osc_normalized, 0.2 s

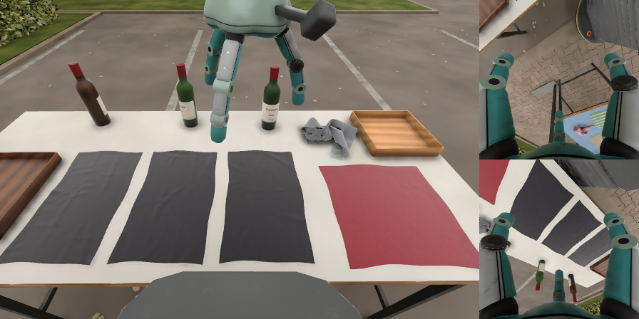R 390 -2 1197, 0 5 -100, -16 99 5, 142, tips 0 -82 147, 71 41 147, -71 41 147. L 62 503 1172, 0 0 -100, 0 -100 0, 142, tips 0 82 147, 71 -41 147, -71 -41 147. Base. Head 0 45. Camera 106 2 1361, 71 0 -71, 0 -100 0

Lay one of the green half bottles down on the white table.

[0.030, 0.054, -0.051, 0.080, -0.007, 0.230, -1.00, 0.000, 0.000, 0.000, 0.000, 0.000, 0.000, 0.000, 0.000, 0.000, 0.000, 0.000, 0.000, 0.000, 0.000, 0.000, -1.00, 0.000, 0.000, 0.000, 0.000, 0.000, 0.000, 0.000, 0.000, 0.000, 0.000, 0.000, 0.000, 0.000, 0.000]
